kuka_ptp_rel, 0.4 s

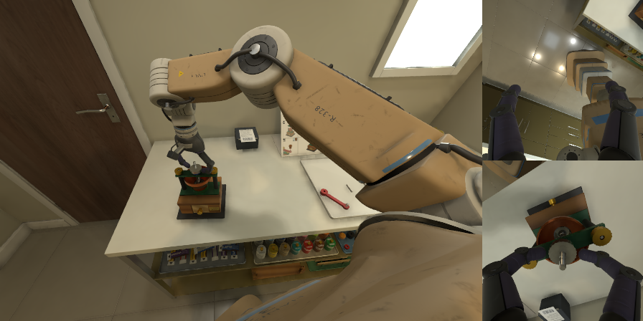R joints 112 -1 -132 54 -66 41 115, 507 -165 180, 0 0 -100, 84 54 0, 45, tips 0 -31 130, 0 30 130. L joints 170 22 -142 99 -79 66 -131, 317 298 438, 0 0 -100, 0 -100 0, 126, tips 0 75 146, 0 -74 147. Torso joints 514. Base. Head -36 42. Camera 89 -48 590, 60 -44 -67, -58 -81 0

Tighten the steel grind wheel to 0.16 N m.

R: PTP_REL {A1 0.75, A2 -0.16, A3 -1.66, A4 1.11, A5 2.09, A6 1.07, A7 -46.38}
R: GRIP(43.9)
L: PTP_REL {A1 0.01, A2 -0.03, A3 -0.01, A4 -0.04, A5 -0.04, A6 0.03, A7 -0.06}
